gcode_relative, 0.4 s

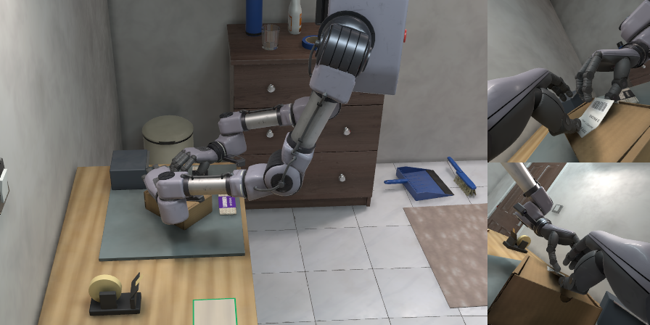R 487 8 101, 41 66 -62, 41 48 78, 23, tips 15 26 124, 22 64 126, 5 64 126, -12 64 121, -32 65 110. L 530 41 106, 24 -64 -73, -49 57 -66, 48, tips 16 -16 124, 23 -79 125, 5 -80 125, -14 -80 121, -35 -80 110. Base. Camera -39 1642 1261, 17 -83 -54, -98 -21 0

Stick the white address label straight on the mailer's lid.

T1 G91 G1 X-0.4 Y-1.0 Z0.2 A0.0 B0.0 C0.0 S19.7
T1 M100 (thumb) 0.3 3.2 0.0
T2 G91 G1 X0.0 Y0.0 Z0.0 A0.0 B0.0 C0.0 S63.9
T2 M100 (thumb) -1.3 3.1 0.2
